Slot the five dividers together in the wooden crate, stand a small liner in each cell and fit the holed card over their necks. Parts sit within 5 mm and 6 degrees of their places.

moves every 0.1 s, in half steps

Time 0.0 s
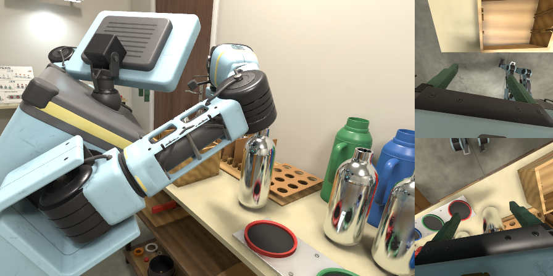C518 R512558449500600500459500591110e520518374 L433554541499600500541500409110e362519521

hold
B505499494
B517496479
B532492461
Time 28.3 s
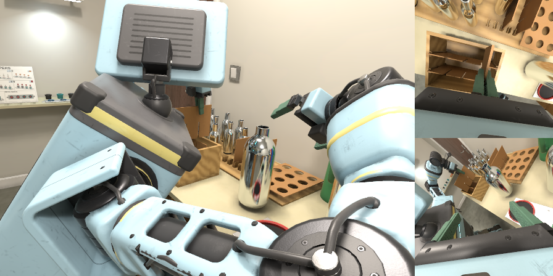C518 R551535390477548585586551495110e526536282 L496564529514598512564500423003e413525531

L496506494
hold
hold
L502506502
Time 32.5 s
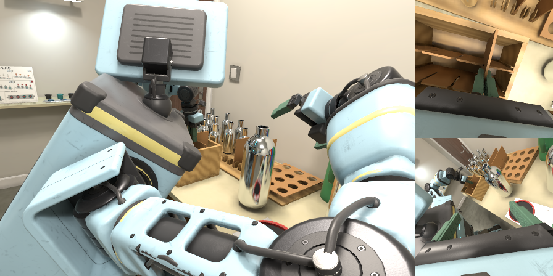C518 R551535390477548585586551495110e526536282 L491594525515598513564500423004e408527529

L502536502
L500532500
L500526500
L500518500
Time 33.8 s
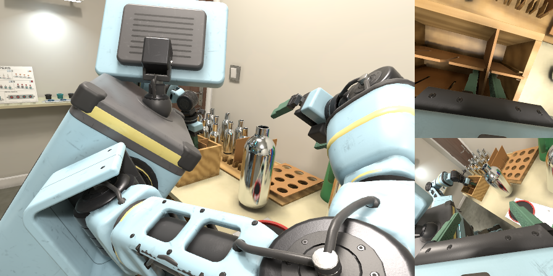C518 R551535390477548585586551495110e526536282 L491602525515598513564500423024e410528531

L500450500e486498494
R500500500 L498416500e482494488
L498392500e484490486
L500382502
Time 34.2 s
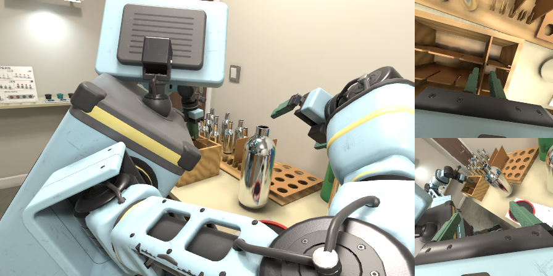C518 R551535390477548585586551495110e527536282 L491586525515598513564500423024e406526528

L504378506
L516388524
L537408553500502498500
L563440573
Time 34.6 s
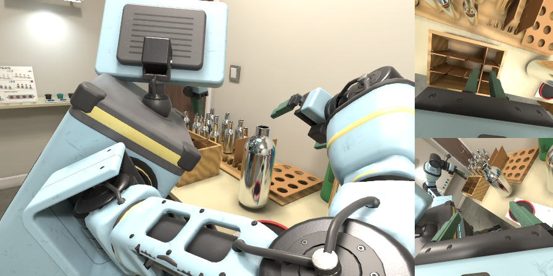C518 R551535390477548585586550495110e527536282 L494564529515598513564500423024e411523529

L583474581502502496500
L593504575
L599520567504500496500
L601528557504500496500e586472505
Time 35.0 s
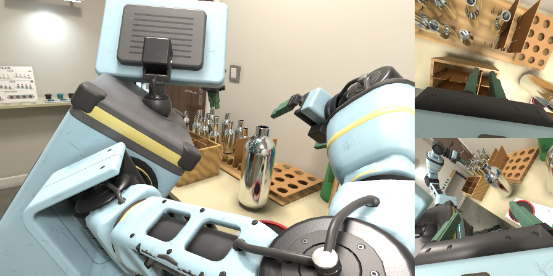C518 R551535390477548585586550495110e527536282 L514560547518597514563500422024e429521534

L603534549504502494500e588468497
L607538547504502494500e596478495
L609544547504502494500
L611546544504502494500
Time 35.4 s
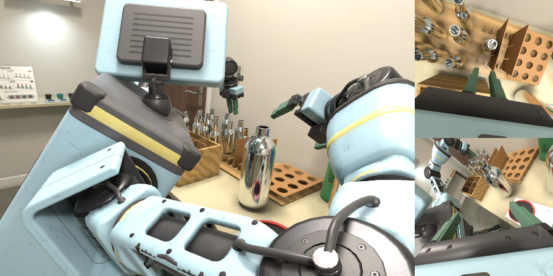C518 R551535390477548585586551495110e526536282 L537568557521597516562500421024e450515533

L613548542504502494500
L611550540504502494500
L610554537504502494500
L600554533504502494500
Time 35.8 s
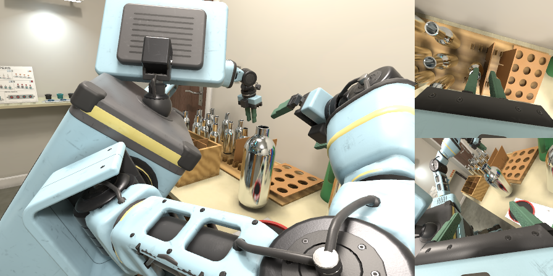C518 R551535390477548585586550495110e526536282 L561578565524596518560500420024e475520530

L574554525
L546546517
L522528510
L508512506
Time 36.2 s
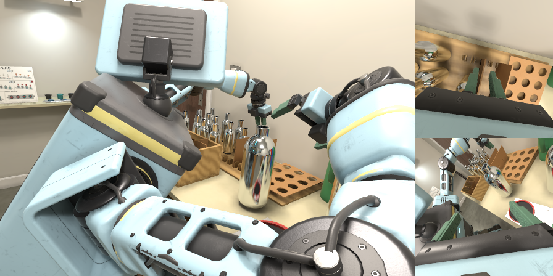C518 R551535390477548585586551495110e526536282 L572587569525595518560499420024e488528527

L504504502
hold
hold
hold
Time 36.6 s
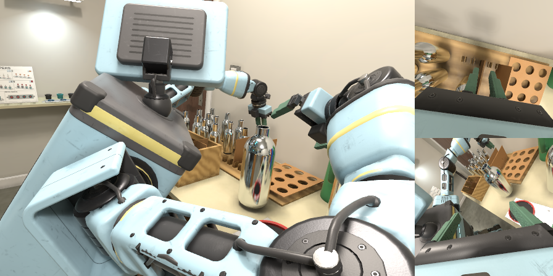C518 R551535390477548585586551495110e526536282 L573588569526595519560500420024e489529527

L498530500
L500558500
L500568500
L502560500
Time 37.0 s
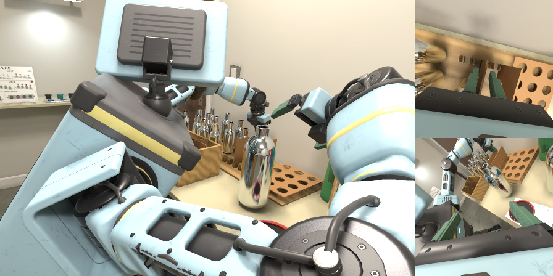C518 R551535390477548585586551495110e526536282 L573599569526595519560500420024e489532528

L500540500
L500518500500502500476
L500506500
hold
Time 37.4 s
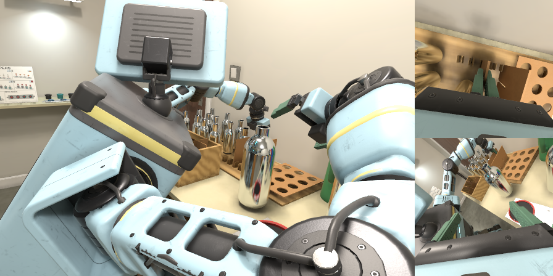C518 R551535390477548585586551495110e526536282 L573603569526595519559500419004e489535529

hold
L500494498
L500470498
L496440494500500500500
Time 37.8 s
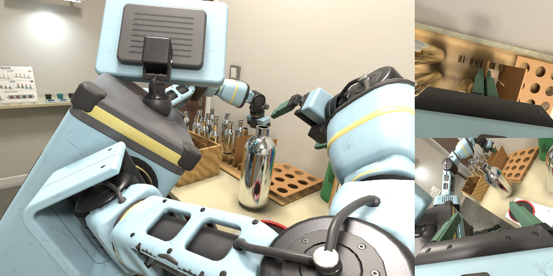C518 R551535390477548585586551495110e526536282 L573599569526595519559500419003e489533528

L486412476e474444492
L475402454
L459412431500498500500
L447432415500496502500
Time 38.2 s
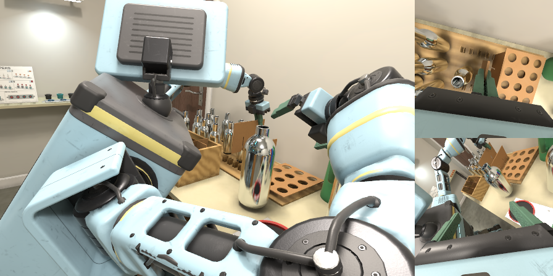C518 R551535390477548585586551495110e526536282 L566579557526595520560500420003e479520527

L441442409
L435446409
L429448411498498502500
L425446415
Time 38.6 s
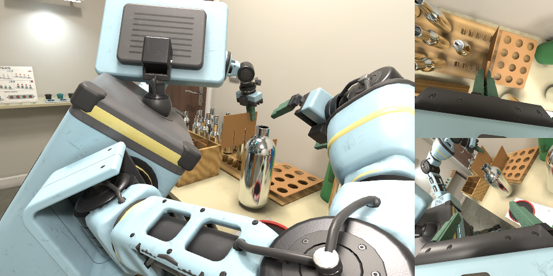C518 R551535390477548585586551495110e527536282 L552567537525595520561500421003e463508526

L417448425500498502500e420466487
L409450433e414474487
L399454449500498502500e406492497
L390460467e398510505
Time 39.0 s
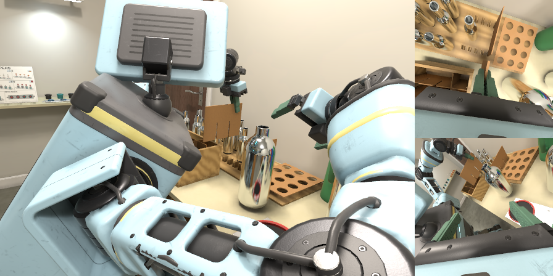C518 R551535390477548585586551495110e527536282 L531556524525594521562500422003e443503524

L384472496498498502500e394532513
L382484522498498502500e394564527
L393496545e406574525
L405506561500498502500e412554501
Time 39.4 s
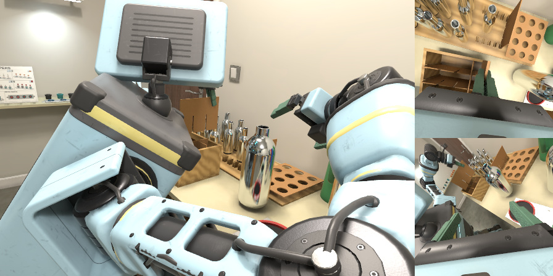C518 R551535390477548585586551495110e526536282 L507553530526595519563499422003e420515529

L413516573e416540487
L417526579e424538483
L437540565502498502500
L463550542
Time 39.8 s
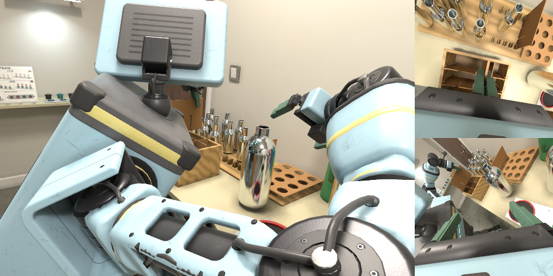C518 R551535390477548585586550495110e526536282 L491560545525595520564499423003e404524526

L484540520
L494520508
hold
L498502502
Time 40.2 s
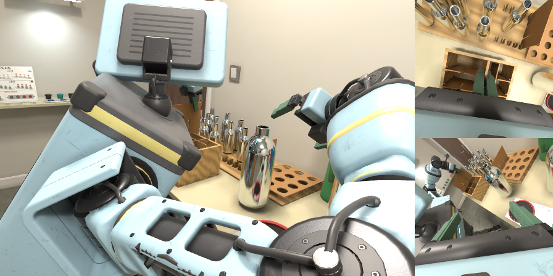C518 R551535390477548585586551495110e526536282 L490564546525595521564500423003e401526525

hold
hold
L502508502
L504518504498500502500
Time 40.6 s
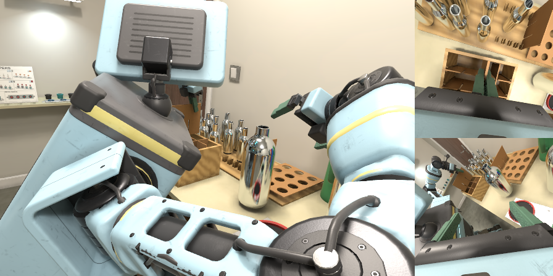C518 R551535390477548585586551495110e526536282 L490566547524595520564500423003e401526525

L502526504
L502532502
L500544500
L500558500
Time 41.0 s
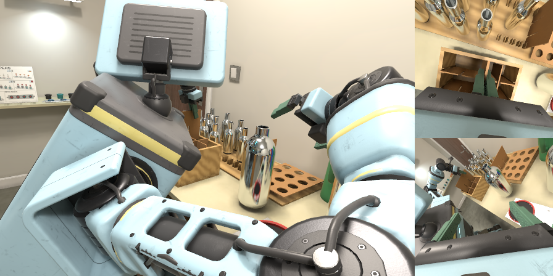C518 R551535390477548585586551495110e526536282 L490573547524595520564500423003e401527526

L500578500
L502594502
L502600502
L500596500502500500500
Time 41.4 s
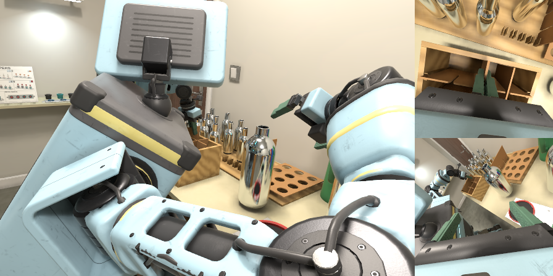C518 R551535390477548585586551495110e526536282 L490595547524595520564500423003e402529527

L500572500e508514510
L500542500
L500516500
hold
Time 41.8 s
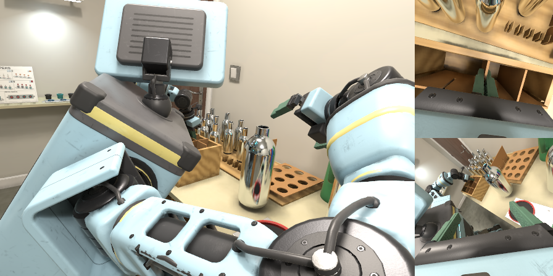C518 R551535390477548585586550495110e527536282 L490602547524595521564500423003e403531528

hold
hold
L500506502498500500521
hold
hold
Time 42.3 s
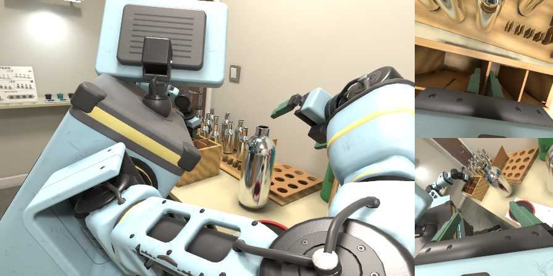C518 R551535390477548585586551495110e527536282 L490603547524595520564500423024e403531528

hold
L500478498
L500442500
L498406500
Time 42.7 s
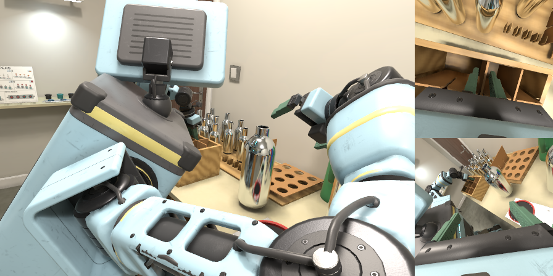C518 R551535390477548585586551495110e527536282 L490597547524595520564500423024e402530527

L498384500
L498374498e498490494
L500372498
L510374490
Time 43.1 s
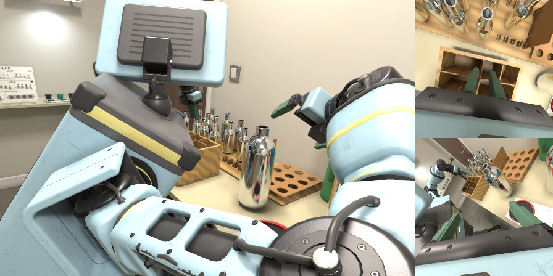C518 R551535390477548585586550495110e526536282 L490570547524595520564500423024e401527525

L528384472
L555408453
L579442439500502500500e578448511
L597474441e586440501
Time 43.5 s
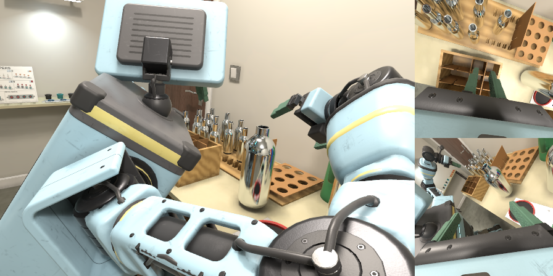C518 R551535390477548585586551495110e526536282 L501550538524595520564500423024e413518528

L609502459e596442497
L616524478e600452497
L622540496498502498500e608464497
L622552510498504498500
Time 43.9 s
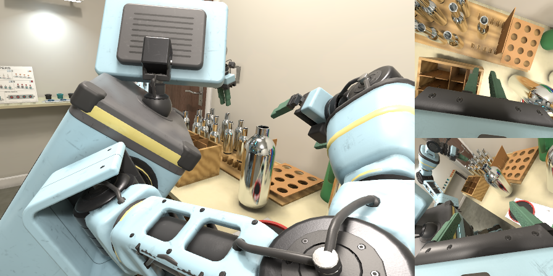C518 R551535390477548585586550495110e526536282 L526553532524595520563500422024e436507526

L620560520
L618564526500502498500
L614568532
L610572535502502496500
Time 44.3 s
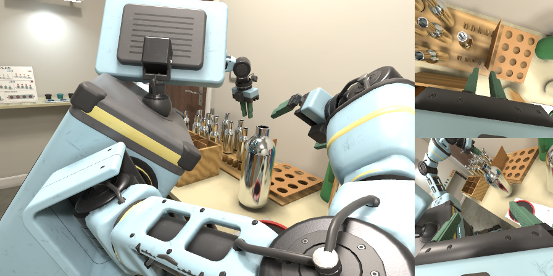C518 R551535390477548585586550495110e526536282 L551566537524595519562500421024e461507525

L606576537502504496500
L592578535e592556503
L562576527
L532564516
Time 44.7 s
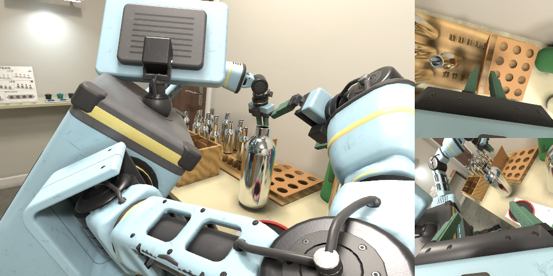C518 R552535390477548585586551495110e526536282 L569581543525595519560500420024e480517525

L514538508
L506516504
hold
L500504502500500500500
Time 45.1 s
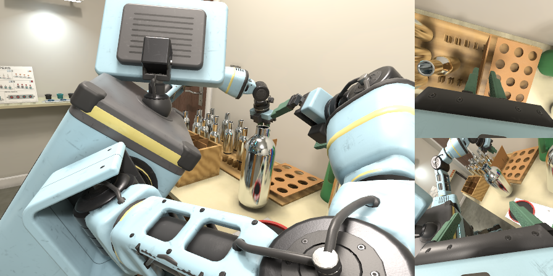C518 R551535390477548585586550495110e526536282 L572588544526595519560500420024e482519525

hold
hold
L500528500
L500558502500502500500
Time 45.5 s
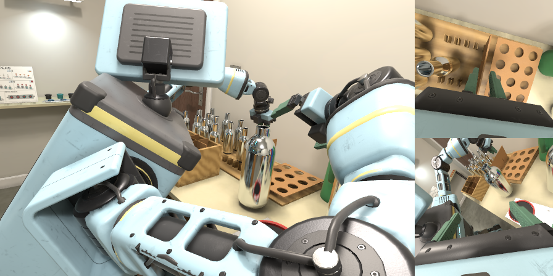C518 R551535390477548585586550495110e526536282 L572590544526595519560500420024e483520526

L500568502
L500562502
L500540500
L500518500500500500476
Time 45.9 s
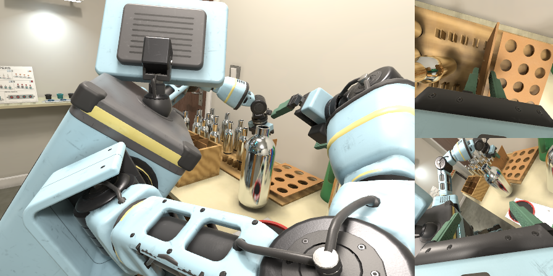C518 R551535390477548585586551495110e527536282 L571603545526595519559500419024e485524527

hold
hold
L500500500
L500494500
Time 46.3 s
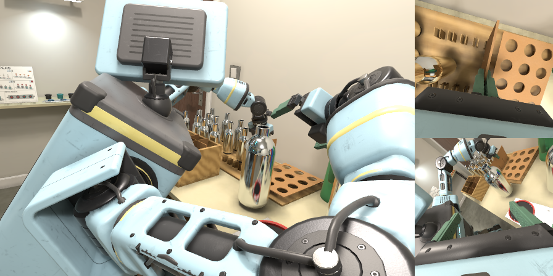C518 R551535390477548585586551495110e526536282 L571603544526595519559500419003e485525527

L500468500
L498438498
L488408498
L474390498
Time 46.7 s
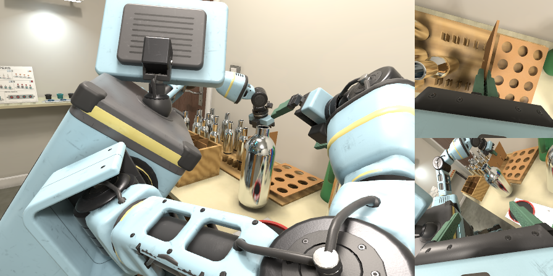C518 R551535390477548585586551495110e526536282 L571591544526595519559500419003e481520527

L448394495
L422410493500498502500
L404422495e404470513
L396430495e396482515
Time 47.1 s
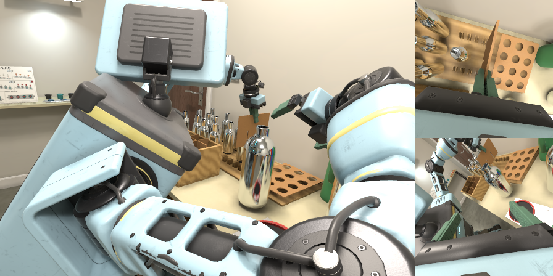C518 R551535390477548585586551495110e527536282 L555570543526595519560500420003e464512529

L392436493500498502500e394496517
L390438495e398506515
L388440496500498502500e400518513
L388442496e406526511
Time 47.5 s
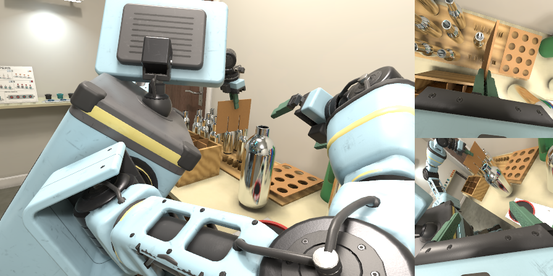C518 R551535390477548585586551495110e526536282 L532556542526595519561500421003e441514532

L386446496500498502500e412534509
L386448498500496502500e418540505
L386456502e426544503
L386460504e422532491
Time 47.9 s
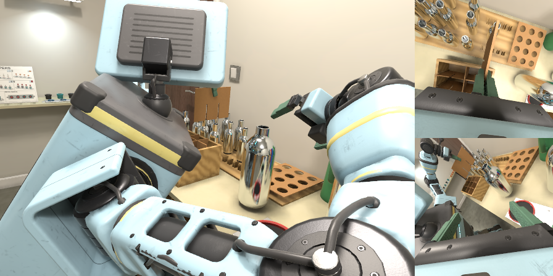C518 R551535390477548585586551495110e526536282 L507544542526595520562499422003e422523534

L384470506e406502463
L382482510e391480433
L382506520500496502500e393502435
L390534531e409538453
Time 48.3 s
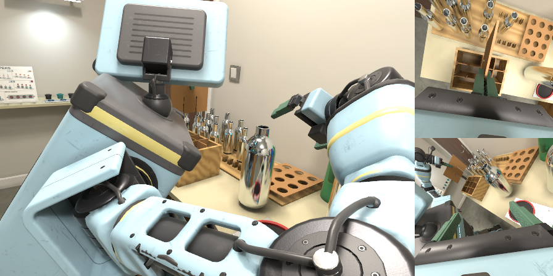C518 R551535390477548585586551495110e527536282 L482540544525595520563500422003e400524523

L414568533500498502500e424554465
L438594527e436558469
L464592514e458558483
L486572504e478542494
